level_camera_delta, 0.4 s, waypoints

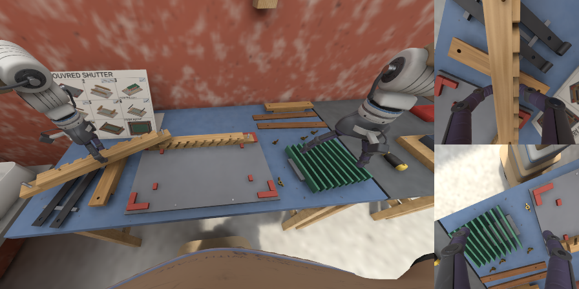R 331 340 245, 0 100 0, -94 0 33, 126, tips 0 -74 146, 0 74 147. L -412 421 314, 0 100 0, -57 1 82, 38, tips 0 27 145, 0 -28 146. Base. Camera 530, 0 76 65, 100 0 0

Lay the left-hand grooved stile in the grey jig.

R500500499500500500500i500500500 L636498461500522500485t500476491i500536485 B500500500
